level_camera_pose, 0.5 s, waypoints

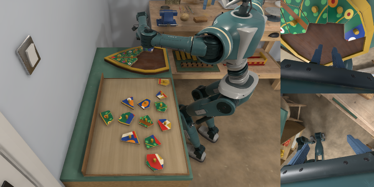R 494 511 1410, 0 100 0, 69 0 73, 110. L 44 711 1162, 16 97 -19, 76 0 65, 28. Base. Camera 801, 0 71 71, 100 0 0
R623628602500600500569500573110 L511678541516597481576500565028 B500500500

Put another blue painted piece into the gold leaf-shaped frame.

L500678489506599489588500548028
